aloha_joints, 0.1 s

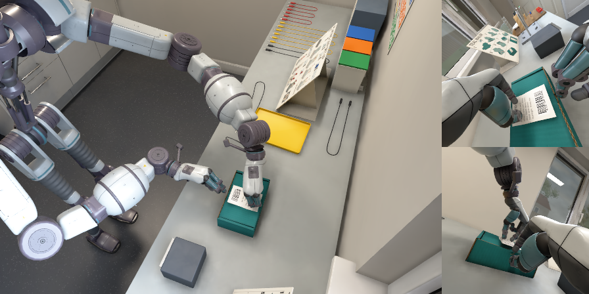R joints 53 22 -76 98 -41 -75 99, 724 56 852, 71 4 -70, 70 -17 70, 1, tips 21 43 153, 24 74 155, 9 54 93. L joints 80 28 -74 67 87 -48 -45, 858 61 867, 16 2 -99, -33 94 -3, 8, tips 21 -38 153, 23 -78 155, 9 -54 93. Torso joints 522. Base. Camera 971 -489 1878, -25 56 -79, 92 38 -1
[1.404, 0.497, -1.297, 1.178, 1.520, -0.830, -0.786, 0.07, 0.021, -0.038, 0.153, 0.023, -0.078, 0.155, 0.009, -0.054, 0.093, 0.933, 0.391, -1.334, 1.714, -0.722, -1.304, 1.731, 0.01, 0.021, 0.043, 0.153, 0.024, 0.074, 0.155, 0.009, 0.054, 0.093, 0.522, 0.000, 0.000, 0.000]

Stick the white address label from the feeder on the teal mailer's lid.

[1.412, 0.501, -1.320, 1.196, 1.447, -0.803, -0.654, 0.08, 0.021, -0.036, 0.153, 0.023, -0.078, 0.155, 0.008, -0.054, 0.092, 0.905, 0.377, -1.376, 1.641, -0.884, -1.300, 1.858, 0.00, 0.021, 0.043, 0.153, 0.024, 0.073, 0.155, 0.008, 0.054, 0.093, 0.521, 0.000, 0.000, 0.000]
